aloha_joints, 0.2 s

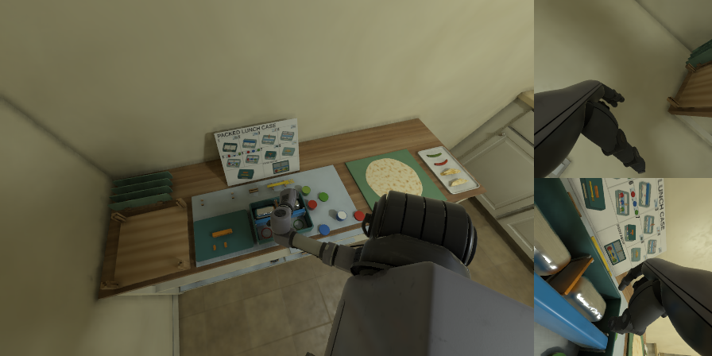R joints -19 5 88 -56 -75 61, 253 -455 110, -39 -48 -78, 63 -76 16, 33, tips 15 13 124, 23 78 125, 5 44 67, -12 41 60, -27 39 54. L joints -32 7 139 153 41 -159, 386 238 296, 52 30 -80, -83 -7 -56, 96, tips 15 12 123, 26 -105 124, 5 -106 125, -16 -106 122, -40 -102 103. Torso joints 795. Base. Camera 191 -60 953, 23 -45 -86, -89 -46 0
[-0.550, 0.130, 2.419, 2.664, 0.718, -2.768, 1.00, 0.015, 0.012, 0.123, 0.026, -0.105, 0.124, 0.005, -0.106, 0.125, -0.016, -0.106, 0.122, -0.040, -0.102, 0.103, -0.336, 0.090, 1.537, -0.972, -1.307, 1.058, 0.34, 0.015, 0.013, 0.124, 0.023, 0.078, 0.125, 0.005, 0.044, 0.067, -0.012, 0.041, 0.060, -0.027, 0.039, 0.054, 0.795, 0.000, 0.000, 0.000]

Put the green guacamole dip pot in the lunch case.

[-0.550, 0.130, 2.419, 2.663, 0.718, -2.768, 1.00, 0.015, 0.012, 0.123, 0.026, -0.105, 0.124, 0.005, -0.106, 0.125, -0.016, -0.106, 0.122, -0.040, -0.102, 0.103, -0.343, 0.091, 1.576, -0.964, -1.328, 1.030, 0.34, 0.015, 0.014, 0.124, 0.023, 0.079, 0.125, 0.005, 0.044, 0.072, -0.012, 0.040, 0.065, -0.027, 0.038, 0.059, 0.795, 0.000, 0.000, 0.000]
